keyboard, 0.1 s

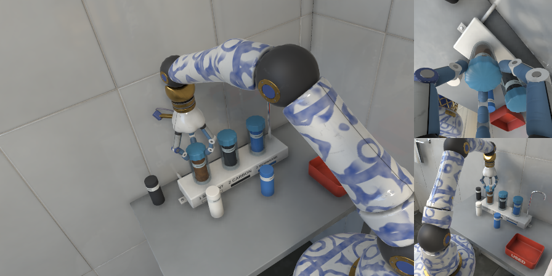R -125 582 671, 1 100 1, 75 -1 66, 54, tips 0 -35 147, 30 18 147, -30 18 146. Base. Camera 756, -10 63 77, 99 15 0

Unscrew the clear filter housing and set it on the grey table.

> q1 x16 thumb 0 4 -2 index -8 -4 -3 middle 7 -4 -3
